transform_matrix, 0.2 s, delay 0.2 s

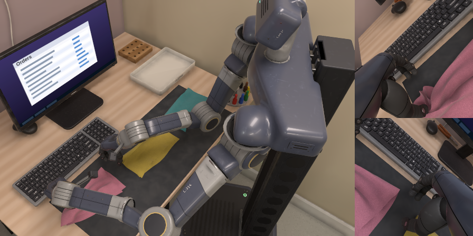R 520 89 785, -2 6 -100, 95 -32 -3, 40, tips 15 19 124, 23 74 126, 6 74 125, -10 40 66, -22 39 60. L 626 265 772, -3 -4 -100, -80 60 0, 60, tips 15 -9 125, 24 -84 125, 6 -84 125, -10 -40 66, -21 -39 60. Base. Camera 187 761 1843, 9 -66 -74, -98 -18 4
right matrix: 0.320 0.947 -0.016 0.520 0.946 -0.318 0.058 0.089 0.050 -0.033 -0.998 0.785; gripper: 0.040; thumb: 0.015 0.019 0.124; index: 0.023 0.074 0.126; middle: 0.006 0.074 0.125; ring: -0.010 0.040 0.066; little: -0.022 0.039 0.060
left matrix: -0.603 -0.797 -0.033 0.626 -0.796 0.604 -0.037 0.265 0.050 0.004 -0.999 0.772; gripper: 0.060; thumb: 0.015 -0.009 0.125; index: 0.024 -0.084 0.125; middle: 0.006 -0.084 0.125; ring: -0.010 -0.040 0.066; little: -0.021 -0.039 0.060
base: 0.000 0.000 0.000

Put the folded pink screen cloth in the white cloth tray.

right matrix: 0.320 0.947 -0.016 0.520 0.946 -0.318 0.058 0.089 0.050 -0.034 -0.998 0.785; little: -0.021 0.039 0.059
left matrix: -0.574 -0.818 -0.033 0.620 -0.817 0.575 -0.040 0.273 0.051 0.004 -0.999 0.791; gripper: 0.055; thumb: 0.015 -0.015 0.125; index: 0.024 -0.081 0.125; middle: 0.006 -0.081 0.125; ring: -0.010 -0.040 0.067; little: -0.021 -0.039 0.059
